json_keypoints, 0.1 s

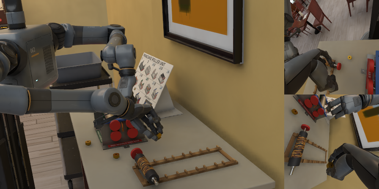R 582 -196 185, 60 -3 -80, 16 98 8, 17, tips 17 30 123, 25 64 124, 6 63 124, -14 43 56. L 454 17 188, 22 26 -94, 22 93 31, 20, tips 17 -21 108, 26 -71 109, 6 -44 75, -13 -40 67. Base. Camera 748 -1244 666, -18 94 -31, 98 16 -8
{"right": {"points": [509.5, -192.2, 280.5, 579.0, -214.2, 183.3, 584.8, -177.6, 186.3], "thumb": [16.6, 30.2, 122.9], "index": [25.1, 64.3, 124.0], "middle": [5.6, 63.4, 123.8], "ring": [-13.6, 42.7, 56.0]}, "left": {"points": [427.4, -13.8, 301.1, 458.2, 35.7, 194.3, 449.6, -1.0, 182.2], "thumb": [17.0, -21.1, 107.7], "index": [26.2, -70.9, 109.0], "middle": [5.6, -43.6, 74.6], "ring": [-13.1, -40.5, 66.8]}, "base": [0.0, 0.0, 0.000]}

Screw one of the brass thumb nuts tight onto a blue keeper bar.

{"right": {"points": [506.6, -192.0, 281.7, 577.6, -206.8, 185.4, 581.1, -185.1, 187.2], "thumb": [17.3, 40.9, 119.8], "index": [25.1, 59.0, 122.3], "middle": [5.6, 56.9, 121.2], "ring": [-13.4, 42.3, 56.7]}, "left": {"points": [424.5, -13.0, 302.3, 455.8, 36.3, 195.7, 447.2, -0.3, 183.5], "thumb": [17.0, -21.2, 107.7], "index": [26.4, -70.9, 108.9], "middle": [5.6, -43.8, 74.4], "ring": [-13.2, -40.2, 66.4]}, "base": [-33.5, 0.0, 0.001]}
